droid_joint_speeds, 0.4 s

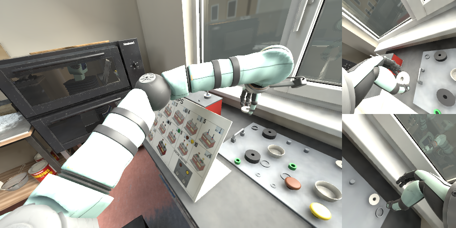R joints 109 42 -99 50 103 -66 72, 749 -211 141, 0 1 -100, 96 -27 0, 51, tips 12 7 104, 20 71 105, 6 71 105. L joints 112 42 -80 72 105 -111 122, 659 115 223, 0 -1 -100, -84 -54 0, 32, tips 12 -15 105, 20 -58 105, 5 -60 105. Torso joints 182. Base. Head 38 23. Camera 177 53 500, 62 57 -53, 61 -78 -13

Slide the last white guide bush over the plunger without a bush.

[0.00, 0.02, 0.00, 0.02, 0.00, 0.01, 0.00, 0.36, 0.000, 0.000, 0.000, 0.000, 0.000, 0.000, 0.000, 0.000, 0.000, 0.01, -0.01, -0.01, 0.00, 0.01, -0.01, 0.01, 0.79, 0.000, 0.000, 0.000, 0.000, 0.000, 0.000, 0.000, 0.000, 0.000, 0.000, 0.000, 0.000, 0.000, 0.00, 0.00]
